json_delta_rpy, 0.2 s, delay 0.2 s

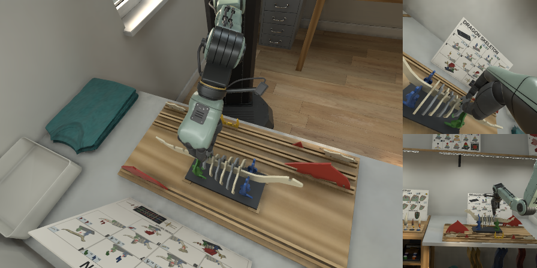R 690 -56 170, 0 -8 -100, 90 -43 4, 2, tips 20 41 148, 22 70 150, 8 54 76, -14 52 67. Base. Camera 936 26 656, -52 -17 -84, -10 99 -14

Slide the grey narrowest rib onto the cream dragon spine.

{"arm": {"position": {"x": 0.1, "y": -0.1, "z": -4.5}, "grip": 0.00}}
